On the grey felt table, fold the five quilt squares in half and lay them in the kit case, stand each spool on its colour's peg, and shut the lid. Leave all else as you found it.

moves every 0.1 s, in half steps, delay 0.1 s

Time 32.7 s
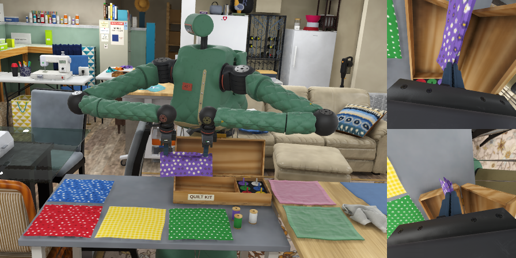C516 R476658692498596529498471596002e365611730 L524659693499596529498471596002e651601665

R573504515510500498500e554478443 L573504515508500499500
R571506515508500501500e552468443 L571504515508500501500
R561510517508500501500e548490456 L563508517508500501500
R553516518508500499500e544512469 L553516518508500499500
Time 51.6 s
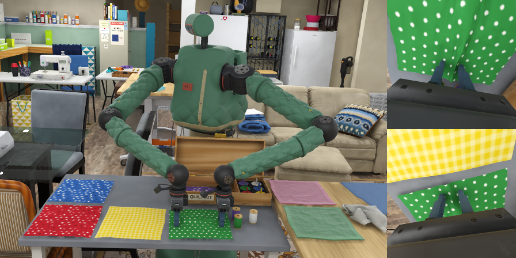C516 R489708617500600500497500600027e405622706 L536708620500600500498500600027e647611665

R498506502
hold
R498506502500500498494 L501504504500500500494
hold
L500506502
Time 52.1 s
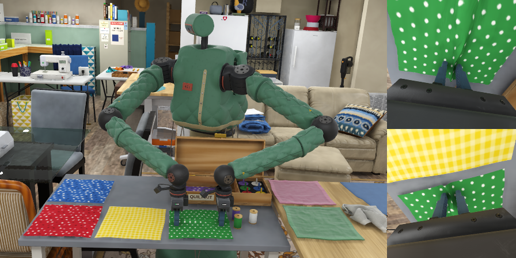C516 R489708617501600500497500600022e404622706 L536708620500600500498500600021e647611665

hold
R498506502498500500494 L500506502500500498494
hold
R498506502500500500500
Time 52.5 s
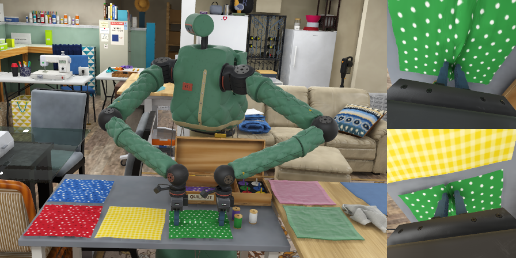C516 R489708617501600499497501600016e404622707 L536708620500600500498500600015e646611665

hold
R498504502500500500492 L501506504500500500492
R498506502498500500492 L501506504500500500492
R500506502498500500495 L500504502500500500495
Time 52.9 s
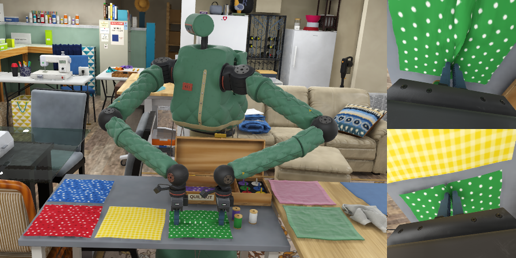C516 R489708617501600500497500600006e404622706 L536708620500600500498500600006e646611665

hold
L500506502
hold
hold
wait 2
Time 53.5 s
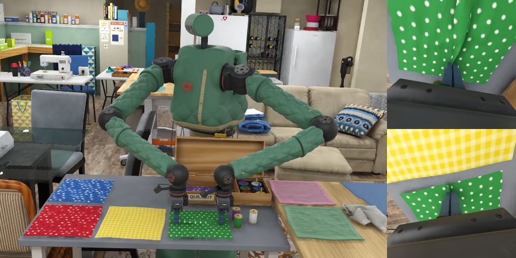C516 R489708617500600499498501600002e404622706 L536708620500600500498500600001e646611665

hold
R499498504 L500498500
R499488504 L500488500
R498470502 L500470502
R498452502 L499454504
R499444504 L499444506
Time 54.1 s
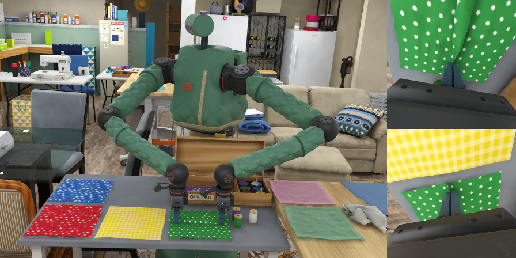C516 R489704616500600499497501600002e402619706 L536704619500600500498500600001e648609665

R501444506 L501444504
R498444502502500500500 L500444502
R498446502 L498446502
R498446502 L498446502
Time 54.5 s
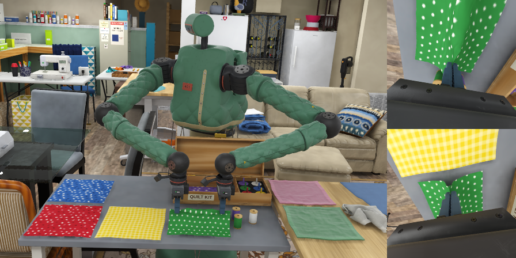C516 R489692617500600500497500600002e400614705 L536692620500600500498500600001e650605666

R498444502 L498444502e499478494
R498442502 L498442502
R499444504 L500444502
R498444502 L500444502
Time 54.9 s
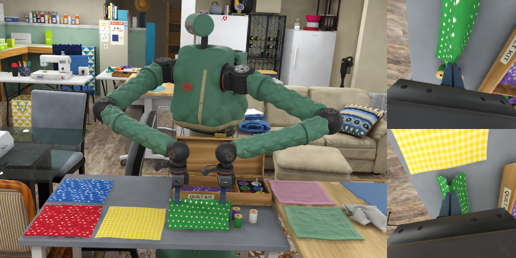C516 R489680617501600500497500600002e398607705 L536680620500600500498500600001e652600666

R500444502 L499444504
R500444502 L499444504
R498444502 L500444502
R499448504 L500446502500498500500
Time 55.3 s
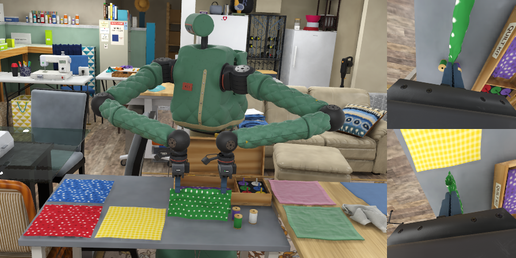C516 R489669617500600500497500600002e397601704 L536669620500600500498500600001e653597667

R499450504 L499452504
R498460502 L498462502
R498474502 L498474502
hold
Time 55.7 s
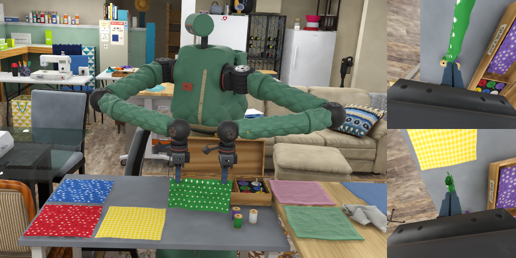C516 R489659617501600500497500600002e396597704 L536659620500600500497500600001e653595667

hold
hold
hold
hold
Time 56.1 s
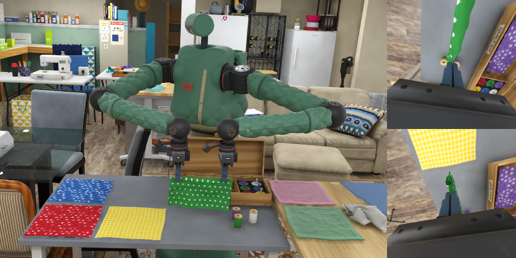C516 R489659617501600500497500600002e396597704 L536659620500600500497500600001e653595667

hold
hold
hold
hold
R500500514502500500500 L500500512502500500500
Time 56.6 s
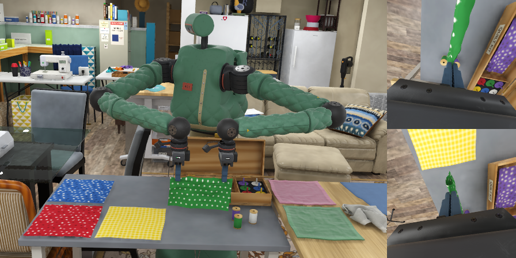C516 R489659617501600500497500600002e396597704 L536659620500600500497500600001e653595667

R502498528 L502500526504500499500e500494498
R505498548506500501500 L505498548506500499500
R506500568510500500500 L506498568508502501500
R508500580512500500500 L508498578510500500500
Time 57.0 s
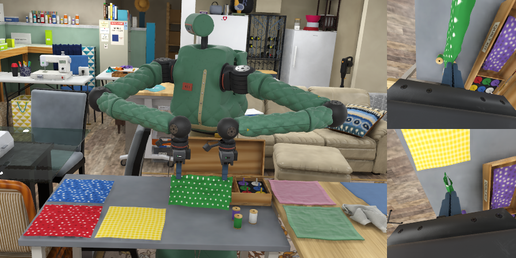C516 R490659625500600504497496600002e393597705 L537659628500600504498496600001e656593668

R508500582512500500500 L510500579512500500500
R508500582512500500500 L508500580512500500500
R509502584512500500500 L508502582512500500500
R508500582512500500500 L508500582512500500500
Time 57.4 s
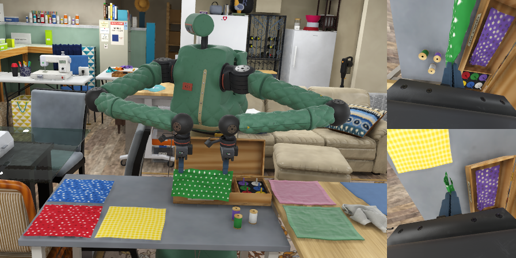C516 R492658642500599512497488599002e388599708 L539658644500599512497488599001e660593672

R507500584512500500500 L508500582512500500500
R508500582512500500500 L508500580512500500500
R509500584512500502500 L508500582512500498500e514494510
R509500584512500502500 L508500582512502500500e507494509
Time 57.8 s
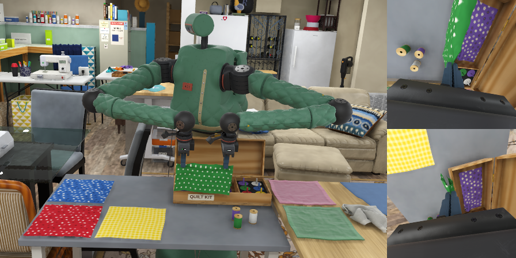C516 R494658659500598520497480598002e385601711 L541658661500598520497480598001e664593676

R508500582512500500500 L508500582512502500500e512494510
R508500582512500500500 L510500581512500500500
R508500582512500500500 L508498580512500500500
R509500584512500500500 L508500580512500500500
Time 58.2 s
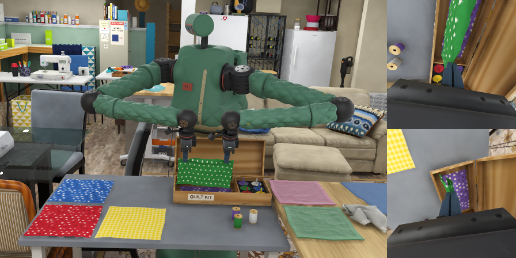C516 R496658675499596528498472596002e382604713 L543658677499596528498472596001e667592679

R506500582512502500500 L508500580512500500500
R506502578512500500500 L508504576512500500500
R507508570512500500500 L507508570512500500500
R505516562 L505516560
